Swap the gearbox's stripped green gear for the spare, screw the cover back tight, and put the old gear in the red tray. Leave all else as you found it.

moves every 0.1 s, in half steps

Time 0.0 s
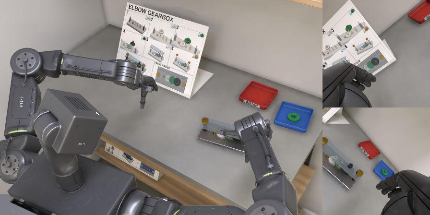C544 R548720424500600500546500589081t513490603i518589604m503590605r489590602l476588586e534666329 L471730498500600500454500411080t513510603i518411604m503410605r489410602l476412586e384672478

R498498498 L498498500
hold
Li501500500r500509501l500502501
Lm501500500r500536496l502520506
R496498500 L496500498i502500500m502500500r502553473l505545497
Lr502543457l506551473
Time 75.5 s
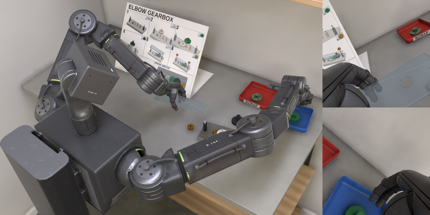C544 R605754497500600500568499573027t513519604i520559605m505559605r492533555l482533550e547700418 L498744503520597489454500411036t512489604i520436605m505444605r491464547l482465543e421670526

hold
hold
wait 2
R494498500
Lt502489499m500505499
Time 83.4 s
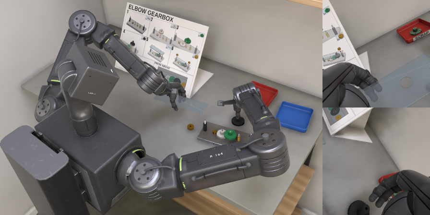C544 R551751494500600502513498599028t513519605i520559605m505560606r492533553l481534547e550691395 L498744503520597489454500411036t513489604i520436605m506444605r491464547l482465543e421670526

R517520541l500500501e499508546
R509514521l500500501
R504508506502500498500r500500501l501499503
hold
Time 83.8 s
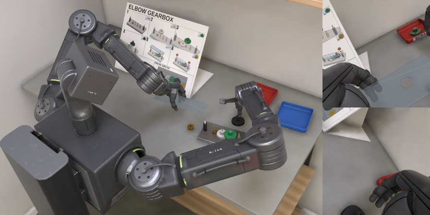C544 R553754498501600503513497599028t513519605i520559605m505560606r492534555l482533549e549692401 L498744503520597489454500411036t513489604i520436605m506444605r491464547l482465543e421670526

R498498500l501500501
hold
R496500500
R496512500498500500500
R496524500496500502500t500503500i500497500m500497500
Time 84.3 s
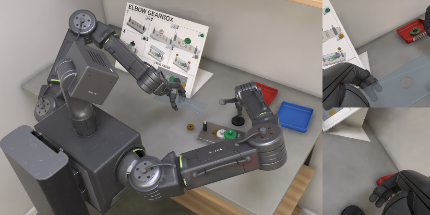C544 R553754498501600503513497599028t513519605i520559605m505560606r492534555l482533550e549693401 L498744503520597489454500411036t513489604i520436605m506444605r491464547l482465543e421670526

R498532502494500502500t500506500i500495500m500494500
R498534502i500495500
R498530500t500505500i500495500m500494500
R496526498t500505500i500495500m500494500
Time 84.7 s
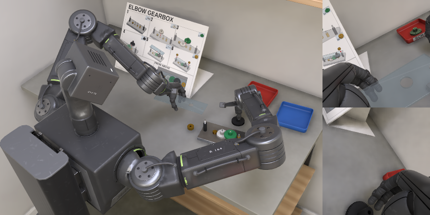C544 R553760498500600500513500599016t513525605i520553605m505553606r492534555l482533550e550695403 L498744503520597489454500411036t513489604i520436605m506444605r491464547l482465543e421670526

R496516498t500505500i500494500m500494500
Rt500505500i500494500m500494500
Rt500503499i500498499m500498499
Rt501508497i499497498m500497497r500500499l500500499
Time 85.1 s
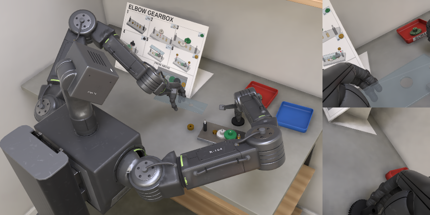C544 R553762498500600500513500599010t513527605i520549606m505549606r492534555l482533550e550696403 L498744503520597489454500411036t513489604i520436605m506444605r491464547l482465543e421670526

Rt501513495i499496497m500495496r500500497l500500498
R498500500i499495498
Ri499494498l500500498
R498490500r500500498l501500498
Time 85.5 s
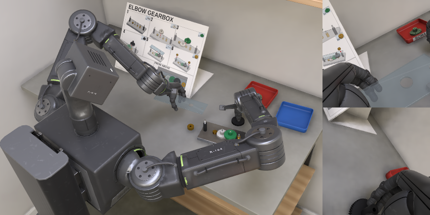C544 R553762498500600500513500599009t513528604i520550605m505549605r492533553l482533547e550696403 L498744503520597489454500411036t513489604i520436605m506444605r491464547l482465543e421670526

R498476500r500500498
R498452496r500500498l500500498e496476494
R497426488
R491422461r500500498l500500498
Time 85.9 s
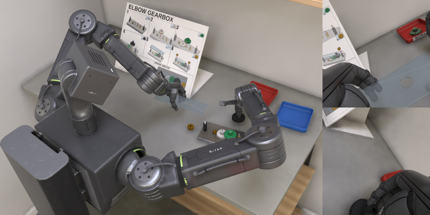C544 R553755497500600500513500599009t513528604i520550605m506549605r492533550l482533545e549693402 L498744503520597489454500411036t513489604i520436605m506444605r491464547l482465543e421670526

R485442427
R481470398
R481490389498500502500r500501499l500501499
R483498401e492508405
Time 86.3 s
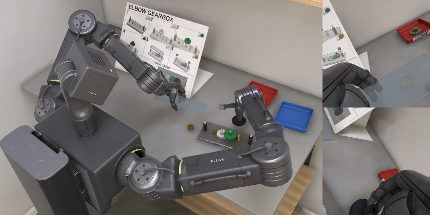C544 R550748482500600501513499599009t513528604i520550605m506549605r492534549l482534544e549691385 L498744503520597489454500411036t513489604i520436605m506444605r491464547l482465543e421670526

R485500425e491506429
R489500453e493506455
Rr499501499l500501499
hold
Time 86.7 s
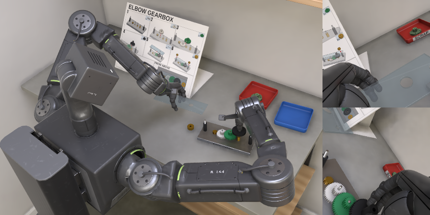C544 R549748472500600500513500599009t513528604i520550605m506549605r492534548l482535543e548692375 L498744503520597489454500411036t513489604i520436605m506444605r491464547l482465543e421670526

hold
hold
Rm499494498r500501499
hold
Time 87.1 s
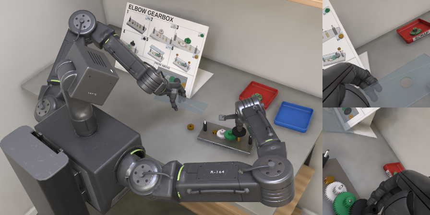C544 R549748472499600500513500599009t513529604i520550605m505549605r491535547l482535542e548692375 L498744503520597489454500411036t513489604i520436605m506444605r491464547l482465543e421670526

R498502498502500500500
R500506498
R498508498
R498510500
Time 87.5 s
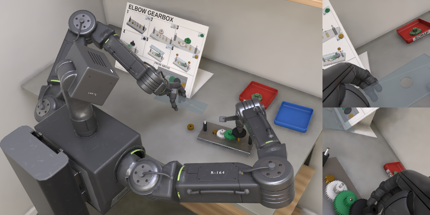C544 R549749471499600501513500599008t513529604i520550605m505549605r491536547l482535542e548693374 L498744503520597489454500411036t513489604i520436605m506444605r491464547l482465543e421670526

R496512500 Lt500488498i500505500
R498512500
R498512500
R498512500
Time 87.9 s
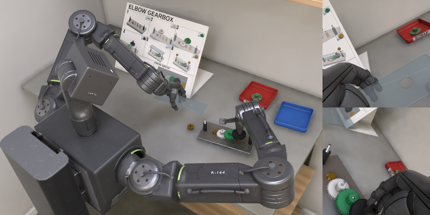C544 R549752472499600501513499599008t513529604i520550605m505549605r491536547l482535542e548694375 L498744503520597489454500411035t512488604i520436605m506444605r491464547l482465543e421670526

R496512500
R496510500
hold
hold
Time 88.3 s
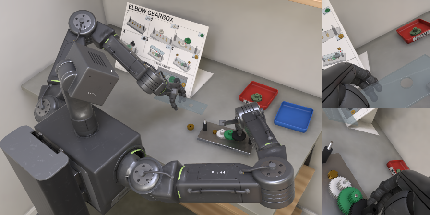C544 R549754472499600501513500599008t513529604i520550605m505549605r491536547l482535542e548695375 L498744503520597489454500411035t512488604i520436605m506444605r491464547l482465543e421670526

hold
hold
hold
R500500500
hold
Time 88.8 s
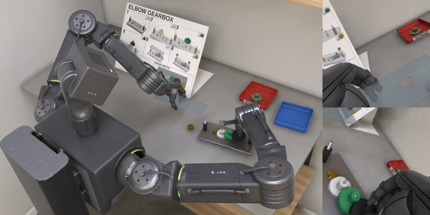C544 R549754472499600501513499599008t513529604i520550605m505549605r491536547l482535542e548695375 L498744503520597489454500411035t512488604i520436605m506444605r491464547l482465543e421670526

hold
hold
Rt500506498i499497499m500498499
R498500500500498500500t500501500i500499500m500499500
Rt500499500i500501500m500501500
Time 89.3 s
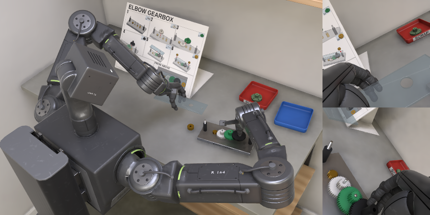C544 R549754472499600501513499599010t513527604i520551605m505549605r491536547l482535542e548695375 L498744503520597489454500411035t512488604i520436605m506444605r491464547l482465543e421670526

R498498500500500500500t500499500i500502500m500502500
R498486500500502500500t500498500i500503500m500503500
R498470498t500498500i500503500m500503500
R509458493t500493500i500506500m500508500r500500502l500499503
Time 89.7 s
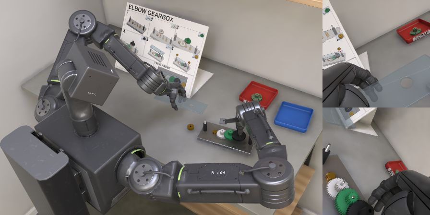C544 R549751471499600501514500599016t513525604i520554605m505553605r491536547l482535542e548694375 L498744503520597489454500411035t512488604i520436605m506444605r491464547l482465543e421670526

R523454485t500498500i500502500m500503500r500499503 L498498498t502489499i499506499
R550468473500498498500t500493500i500506500m500507500r500498506l501498505 L511498491
R573484461500496498500t500494500i500507500m501507500r500500504l500500503 L529500480
R589496452498494498500i500506500r500500502l500500503 L557500464500500498500
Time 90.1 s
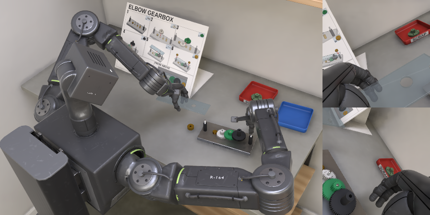C544 R559746466500600501512499599031t513518604i520561605m505561605r491535552l482534547e547695370 L501744501520597489454500411035t514488604i520436605m506444605r491464547l482465543e424671525

R594506450r500500502e495512480 L578500449500498496500e583506461
R579524459m500501500 L592500440500498494500e594510450
R556544470500498498500 L599500434e596514442
R529548482r500500502l501500501 L601500433498498494500e592522438
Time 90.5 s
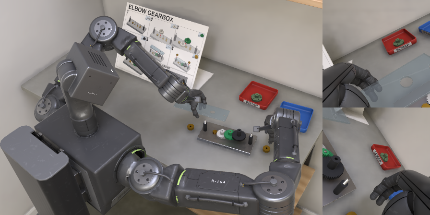C544 R572750460500600500510500599035t513516604i520563605m505563605r492534554l481534549e546698367 L516745492522597490455501411035t514488604i520436605m506444605r491464547l482465543e439672517

R511540493 L601502433498500494500t500489499e588540442
R500522498 L592518438500500494500e581574457
Rl500499501 L580534447500500494500e572600471
L556542466e551600485
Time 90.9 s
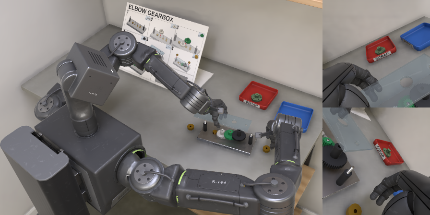C544 R574756459500600500510500600035t513516604i520563605m505563605r492534555l482533550e547699367 L535749479524597490455501411035t513488604i520436605m506444605r491464547l482465543e454683508

L533538480e533576490
L515524491e516546495
Le506526500
hold
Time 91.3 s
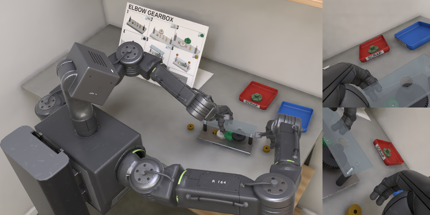C544 R574755459501600500510500600035t513516604i520563605m505563605r492534555l482533550e547699367 L538753477525596489455502411035t513488604i520436605m506444605r491464547l482465543e458693507

hold
hold
L496500500
L496502502
L496506502e502516502
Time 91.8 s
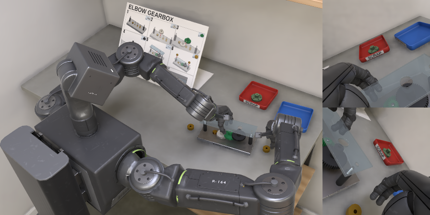C544 R574755459500600500510500600035t513516604i520563605m505563605r492534555l482533550e547699367 L538753478525596490455502411035t513488604i520436605m506444605r491464547l482465543e458694507

L496508502e502524504
L496510500e502526504
L498510500e502520502
L498512500
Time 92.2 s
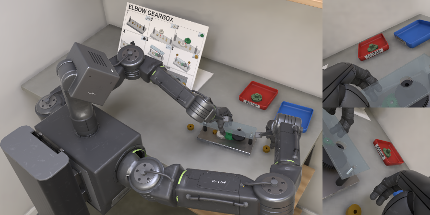C544 R574755459501600500510500600035t513516604i520563605m505563605r492534555l482533550e547699367 L538755478525596490455502411035t513488604i520436605m506444605r491464547l482465543e458698508

L498512500
L496512500
L496512500e502518500
L498512500e502522500
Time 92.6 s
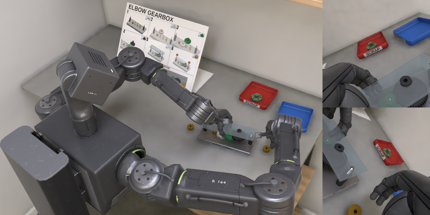C544 R574755459501600500510500600035t513516604i520563605m505563605r492534555l482533550e547699367 L538758478525596489455502411035t513488604i520436605m506444605r491464547l482465543e459700509

L498512500t499489500e502524500
L498508500e502520500
hold
hold
